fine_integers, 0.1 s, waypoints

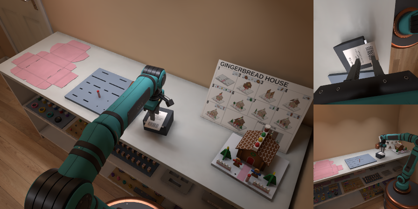R 477 -44 127, 1 3 -100, -98 20 0, 32. Camera -227 -277 959, 66 21 -72, 25 -97 -5
47710,-4402,12654,-19724,24124,293,3191

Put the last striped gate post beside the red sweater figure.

51013,3581,12532,-21028,23337,-2,3191
